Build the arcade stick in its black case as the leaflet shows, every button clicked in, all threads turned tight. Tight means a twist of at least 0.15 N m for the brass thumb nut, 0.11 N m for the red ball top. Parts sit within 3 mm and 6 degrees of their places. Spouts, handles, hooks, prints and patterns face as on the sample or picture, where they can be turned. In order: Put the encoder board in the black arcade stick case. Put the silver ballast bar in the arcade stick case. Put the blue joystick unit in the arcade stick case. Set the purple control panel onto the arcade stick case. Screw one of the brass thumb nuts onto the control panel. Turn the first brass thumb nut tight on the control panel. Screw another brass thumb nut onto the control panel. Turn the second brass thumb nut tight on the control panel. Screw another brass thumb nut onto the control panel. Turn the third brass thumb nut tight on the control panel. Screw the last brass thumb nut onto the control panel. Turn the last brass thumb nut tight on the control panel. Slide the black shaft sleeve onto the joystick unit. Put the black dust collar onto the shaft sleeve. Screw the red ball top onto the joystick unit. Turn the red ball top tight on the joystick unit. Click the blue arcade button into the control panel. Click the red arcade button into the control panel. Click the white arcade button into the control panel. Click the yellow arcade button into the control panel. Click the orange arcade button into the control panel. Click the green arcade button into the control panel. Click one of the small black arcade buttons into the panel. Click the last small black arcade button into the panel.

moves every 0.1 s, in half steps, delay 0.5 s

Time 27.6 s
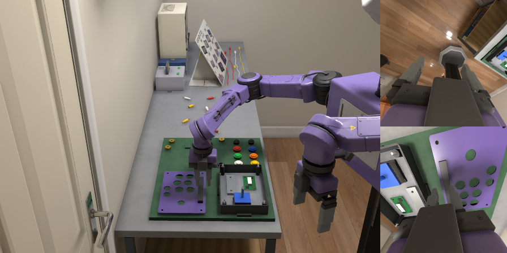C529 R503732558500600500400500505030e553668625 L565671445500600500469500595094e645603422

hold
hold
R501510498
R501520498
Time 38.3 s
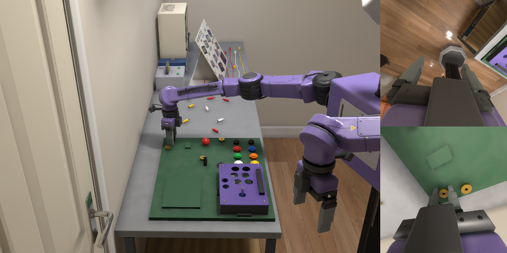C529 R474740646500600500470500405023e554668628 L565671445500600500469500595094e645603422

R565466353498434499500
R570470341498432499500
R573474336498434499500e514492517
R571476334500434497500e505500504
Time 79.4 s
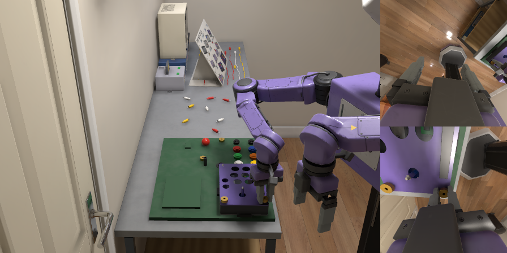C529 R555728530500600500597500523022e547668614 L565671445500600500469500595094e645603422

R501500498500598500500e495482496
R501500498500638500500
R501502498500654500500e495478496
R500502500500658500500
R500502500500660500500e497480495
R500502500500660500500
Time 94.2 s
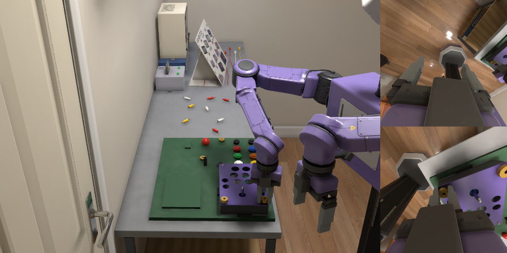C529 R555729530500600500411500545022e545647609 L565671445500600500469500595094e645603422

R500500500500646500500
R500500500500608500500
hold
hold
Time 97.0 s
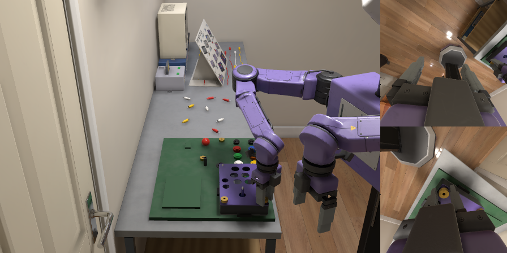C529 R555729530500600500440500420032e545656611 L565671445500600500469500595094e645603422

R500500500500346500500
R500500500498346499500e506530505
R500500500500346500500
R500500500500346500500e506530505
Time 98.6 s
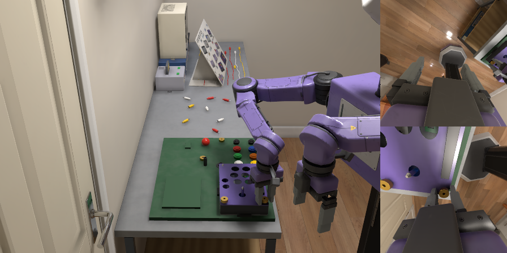C529 R555729530500600500596500529032e547667613 L565671445500600500469500595094e645603422

R500500500500660500500
R500500500500662500500e497478497
R500500500499662502500
R500500500499662502500e497474497
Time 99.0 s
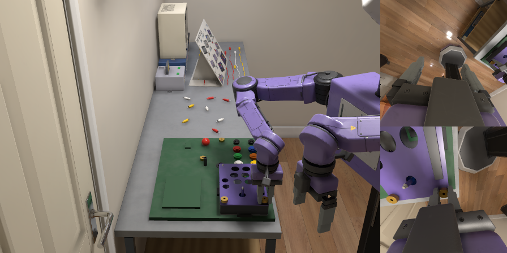C529 R555729530500600500595500468022e546665613 L565671445500600500469500595094e645603422

R500500500499660502500
R500500500500660500500e497472495
R501500498500660500500e497474495
R501500498500660500500
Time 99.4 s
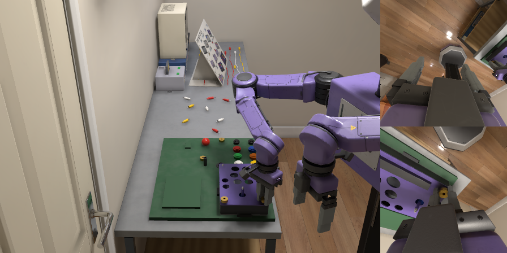C529 R555729530500600500545500411022e546661612 L565671445500600500469500595094e645603422

R501500498500662500500e498474490
R501500498500662500500
R501500498500662500500e499476492
R501500498500660500500
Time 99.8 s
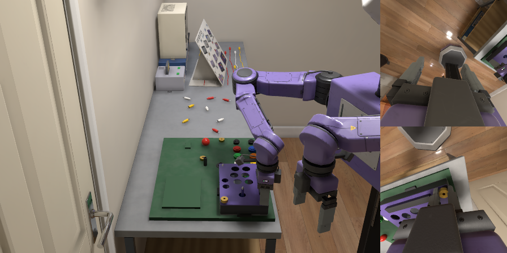C529 R555729530500600500459500409022e545656611 L565671445500600500469500595094e645603422

R500500500500660500500e500472494
R500500500500660500500e500470487
R500500500500662500500e500470487
R500500500500662500500e501470490
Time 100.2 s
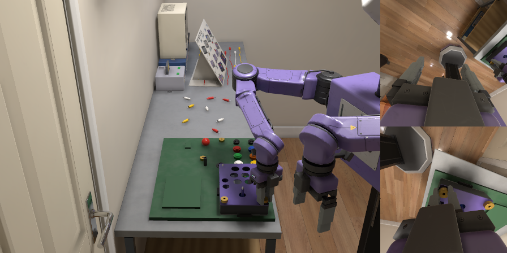C529 R555729530500600500403500475022e545651610 L565671445500600500469500595094e645603422

R500500500500662500500
R500500500500660500500e502466489
R500500500500652500500
R500500500500612500500e502478491
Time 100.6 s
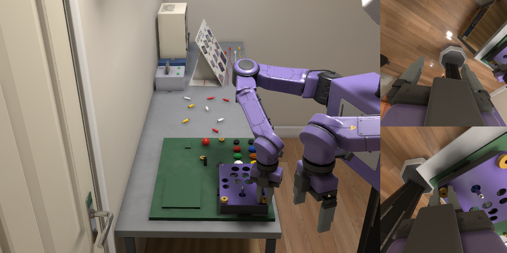C529 R555729530500600500420500560022e545647609 L565671445500600500469500595094e645603422

hold
hold
hold
hold
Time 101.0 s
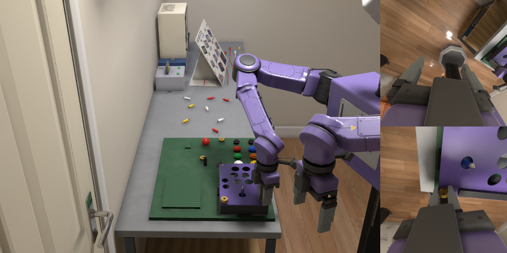C529 R555729530500600500496500600022e545641607 L565671445500600500469500595094e645603422

hold
R500500500500452500510
R500500500500404500500e498522509
R500500500500366500500
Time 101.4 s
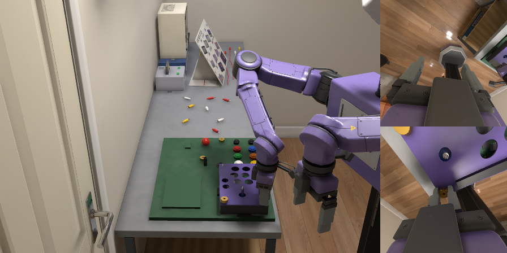C529 R555729530500600500533500594022e545640606 L565671445500600500469500595094e645603422

R500500500500352500500e498534511
R500500500500346500500e498536511
R500500500500344500500
R500500500500344500500e499534507
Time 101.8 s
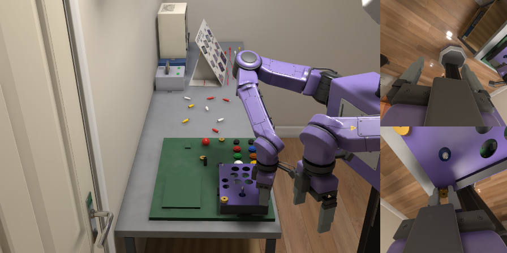C529 R555729530500600500514500599032e545641606 L565671445500600500469500595094e645603422

R500500500500344500500e499534510
R500500500500344500500
R500500500500344500500e500532506
R500500500500344500500
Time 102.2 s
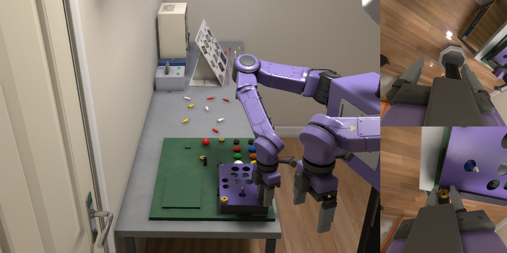C529 R555729530500600500445500583032e545646608 L565671445500600500469500595094e645603422

R499500502500344500500e501532508
R499500502500342500500
R500500500500342500500e502530510
R500500500499344502500
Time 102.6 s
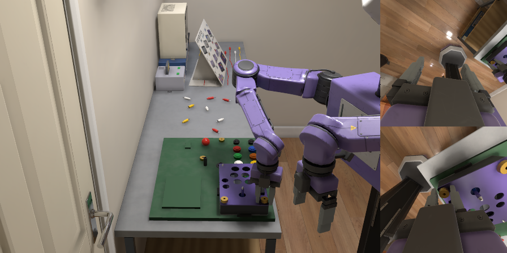C529 R555729530500600500401500512032e545651610 L565671445500600500469500595094e645603422

R500500500499344502500e503528508
R500500500500344500500e503528505
R500500500500344500500
R500500500500344500500e505530504
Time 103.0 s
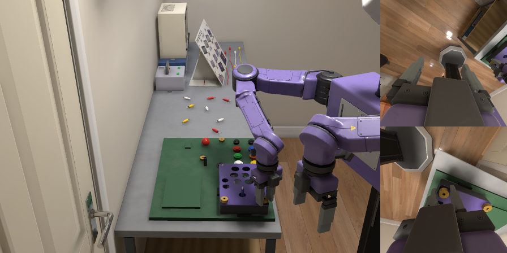C529 R555729530500600500427501432032e545655611 L565671445500600500469500595094e645603422

R500500500500344500500
R500500500500344500500e505530504
R500500500500350500500
R502500501500390500500
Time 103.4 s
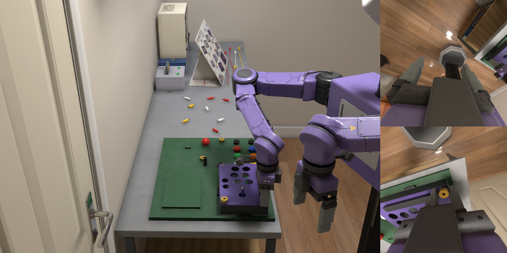C529 R555729530500600500505500400032e546660612 L565671445500600500469500595094e645603422

hold
hold
hold
hold
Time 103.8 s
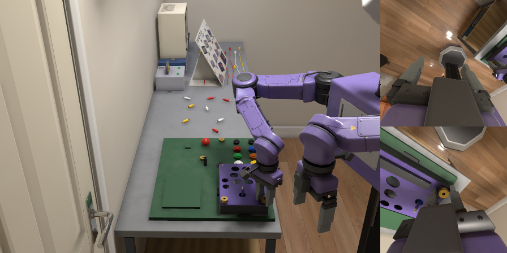C529 R555729530500600500579500439032e546664613 L565671445500600500469500595094e645603422

hold
R500500500500550500468e500498497
R500500500500598500500
R500500500500638500500e497482497
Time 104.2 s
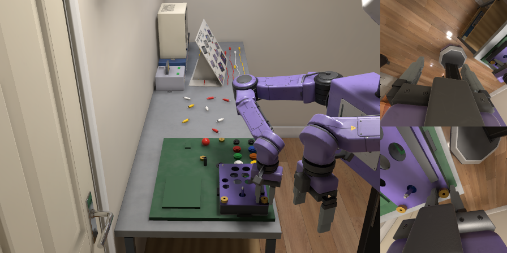C529 R555729530500600500596500472032e547665613 L565671445500600500469500595094e645603422

R500500500500652500500
R500500500500658500500e497478495
R500500500500660500500
R500500500500660500500e497476495
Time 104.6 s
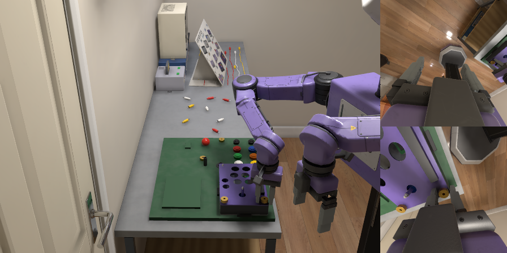C529 R555729530500600500592500461022e546664613 L565671445500600500469500595094e645603422

R500500500500660500500
R500500500500660500500e497472495
R500500500500660500500e497474495
R500500500500660500500
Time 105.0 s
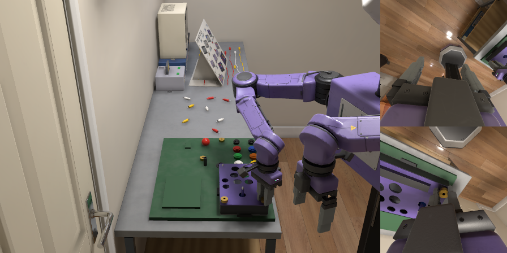C529 R555729530500600500522500403022e546660612 L565671445500600500469500595094e645603422

R500500500500660500500e498474496
R500500500500660500500
R500500500502660501500e498472493
R500500500502662501500
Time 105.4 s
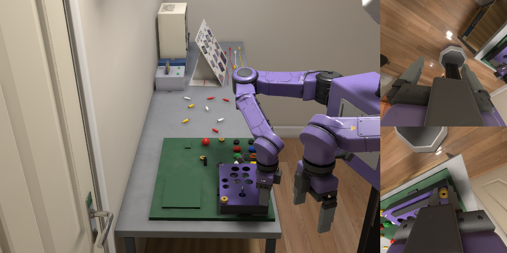C529 R555729530500600500448500415022e545656611 L565671445500600500469500595094e645603422

R500500500502662501500e499472489
R500500500500660500500
R500500500500658500500e501472490
R500500500500654500500
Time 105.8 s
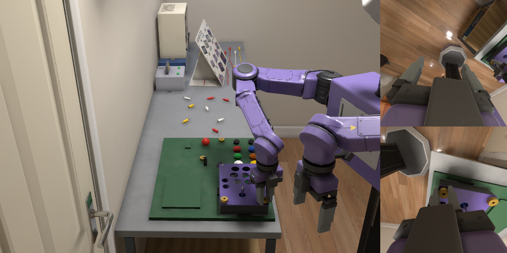C529 R555729530500600500401500487022e545651610 L565671445500600500469500595094e645603422

R500500500500646500500e502472486
R500500500500624500500
R500500500500600500500e502482491
R500500500500582500500
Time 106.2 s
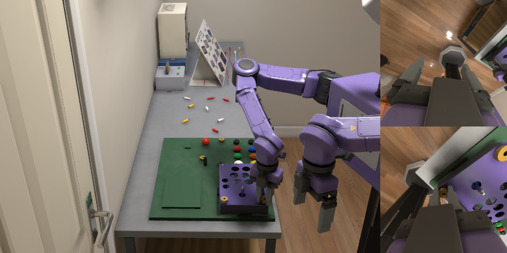C529 R555729530500600500427500569022e545646608 L565671445500600500469500595094e645603422

R500500500500574500500e501486496
R500500500502572501500
R500500500502568501500
R500500500500550500500e501490493
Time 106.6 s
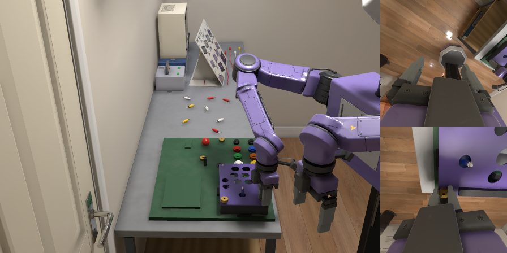C529 R555729530500600500496500600022e545642607 L565671445500600500469500595094e645603422

hold
R500500500500512500500
hold
hold
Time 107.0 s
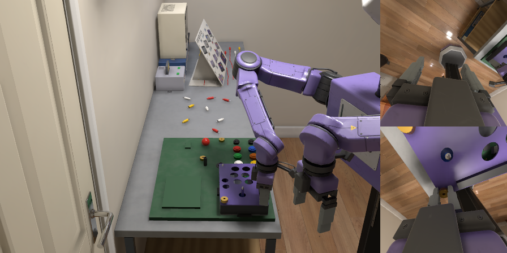C529 R555729530500600500538500593022e546639605 L565671445500600500469500595094e645603422

hold
R500500500500528500500
R500500500500552500500e502490494
R500500500500550500500
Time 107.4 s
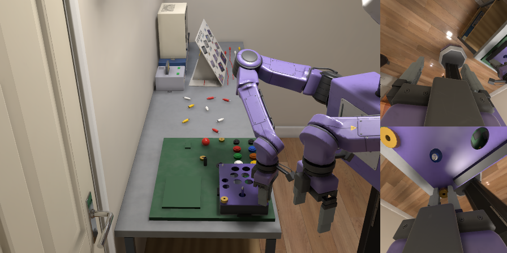C529 R555729530500600500552500585022e546638605 L565671445500600500469500595094e645603422

R500500500500532500500
hold
hold
hold
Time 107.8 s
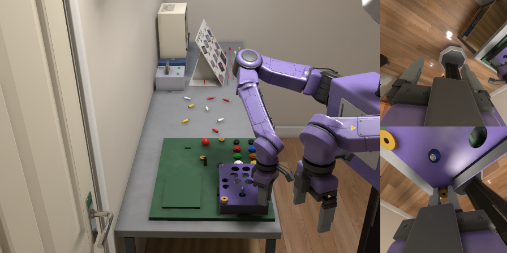C529 R555729530500600500565500576022e546637605 L565671445500600500469500595094e645603422

hold
R500500500500504500510
R500500500500502500509
hold
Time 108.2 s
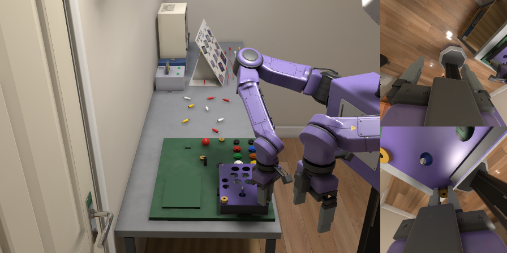C529 R555729530500600500571500570022e546637605 L565671445500600500469500595094e645603422

hold
R500498500
R500494500
hold
R500494500
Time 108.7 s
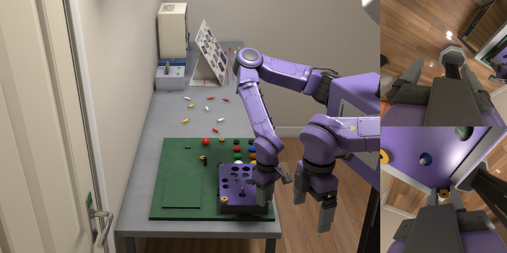C529 R555729530500600500572500570031e546637605 L565671445500600500469500595094e645603422

hold
hold
hold
hold
R500492500e500492500 L500490500e500490500
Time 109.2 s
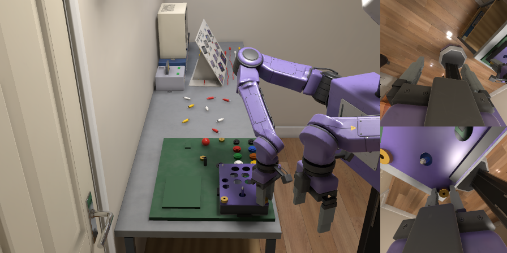C529 R555729530500600500572500569031e546636605 L565671445500600500469500595094e645603422

R500476500e500478500 L500476500e500474500
R500456500e500458500 L500456500e500458500
R502440501e502444501 L502440501e502446501
R502434501e502438501 L502434501e503442503
R502436501e502440501 L500436500e500442503
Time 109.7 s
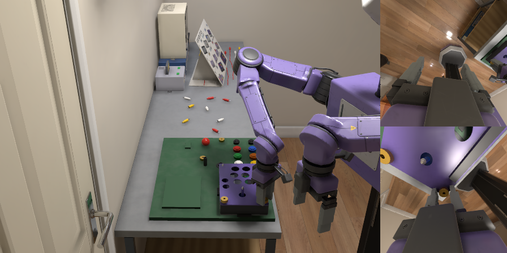C529 R555728530500600500572500570031e546636605 L565670445500600500469500595094e645603422

R500442500e500444500 L500442500e499444502
R500444500e500444500 L498444499e500444500
R500448500e498446499 L500448500e500444500
R500458500e497452497 L500458500e498448496
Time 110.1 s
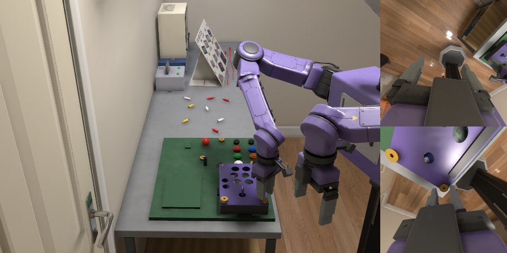C529 R555720530500600500572500570031e546628605 L565662445500600500469500595094e645595422

R500474500 L502474501e498464496
L500488500
R500496500
hold
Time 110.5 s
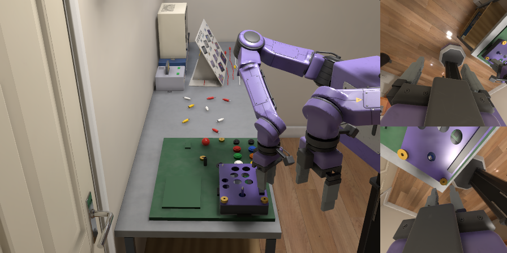C529 R555710530500600500572500570031e546619605 L565653445500600500469500595094e645586423

L500498500
hold
hold
R496494517500484500504
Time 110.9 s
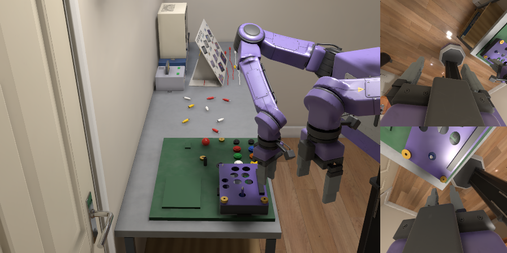C529 R555707530500600500572500569031e546615605 L565650445500600500469500595094e645582422

R490492539500464500500
R482494579500442500500e525520593
R473502617500426500500e544536630
R469514647500418500500e569550659
R464522664500414500500e595560666
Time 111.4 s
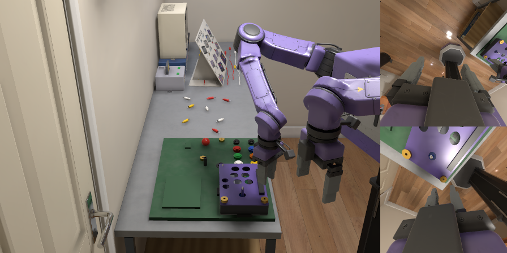C529 R555707530500600500572500570031e546615605 L565650445500600500469500595094e645582422

R462530670500414500500e615566657
R462532673503414500500e633570643
R464536674503414500500
R464538674503416500500
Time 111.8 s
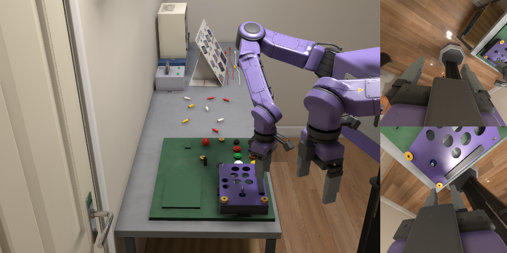C529 R551707546500600500541500591035e552619624 L565650444500600500469500595094e645582422

R464540674503418500500
R464542674503418500500
R464544674503418500500
R461546675503416500500
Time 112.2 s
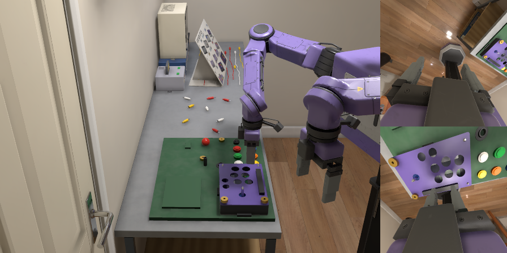C529 R545711570500600499500501600035e572630648 L565650445500600500469500595094e645582422

R461548675502416501500
R462550673502414501500
R463552669502414501500
R464554659502414501500
